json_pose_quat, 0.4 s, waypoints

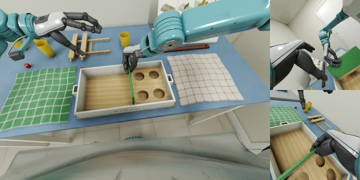R 425 2 134, -25 24 -94, 87 49 -11, 0, tips -2 49 119, 20 41 119, 7 60 127. L 468 125 251, 4 -71 -71, -4 71 -71, 96, tips 15 12 123, 21 -106 124, 4 -107 125. Base. Camera 146 -5 488, 47 -4 -88, -8 -100 0
{"right": {"position": [0.425, 0.002, 0.134], "rotation": [0.174, -0.504, -0.845, -0.039], "gripper": 0.000, "thumb": [-0.002, 0.049, 0.119], "index": [0.020, 0.041, 0.119], "middle": [0.007, 0.060, 0.127]}, "left": {"position": [0.468, 0.125, 0.251], "rotation": [0.009, -0.027, 0.923, -0.383], "gripper": 0.096, "thumb": [0.015, 0.012, 0.123], "index": [0.021, -0.106, 0.124], "middle": [0.004, -0.107, 0.125]}, "base": [0.000, 0.000, 0.000]}

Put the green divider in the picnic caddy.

{"right": {"position": [0.425, 0.002, 0.125], "rotation": [0.175, -0.502, -0.846, -0.039], "thumb": [0.018, 0.073, 0.108], "index": [0.020, 0.035, 0.116], "middle": [0.005, 0.044, 0.120]}, "left": {"rotation": [0.009, -0.024, 0.926, -0.377], "thumb": [0.015, 0.013, 0.123], "index": [0.022, -0.106, 0.124]}, "base": [-0.001, 0.000, 0.000]}
